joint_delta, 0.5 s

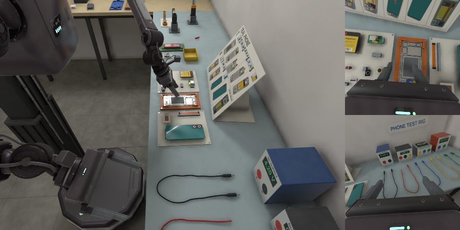R joints 2 102 -93 139 73 -22 -117, 322 -385 222, 88 -15 -46, -20 -98 -7, 110. L joints 68 49 -111 106 -31 -45 -52, 471 179 49, 49 0 -87, 1 -100 1, 55. Torso joints 816. Base. Camera 412 -585 681, 4 69 -73, 100 -5 0

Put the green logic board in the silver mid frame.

R500500500500500500500500 L539540478387566636398500
